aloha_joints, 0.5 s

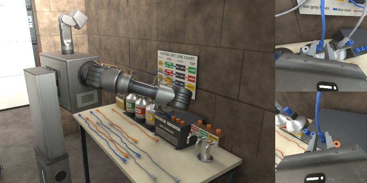R joints 69 57 -105 115 2 -34 82, 585 -244 204, 76 38 -53, 45 -89 0, 27. L joints 80 32 -100 100 -18 -36 101, 675 78 264, 72 -45 -53, -53 -85 0, 27. Torso joints 852. Base. Camera -467 -1131 785, 63 71 -30, 74 -67 -2
[1.403, 0.559, -1.750, 1.745, -0.317, -0.622, 1.755, 0.25, 1.209, 1.002, -1.834, 2.008, 0.036, -0.602, 1.432, 0.25, 0.852, 0.000, 0.000, 0.000]

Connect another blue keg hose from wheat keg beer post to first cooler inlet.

[1.503, 0.674, -1.774, 1.893, -0.533, -0.552, 1.793, 0.25, 1.366, 1.066, -1.890, 2.163, -0.257, -0.651, 1.564, 0.25, 0.850, 0.000, 0.000, 0.000]
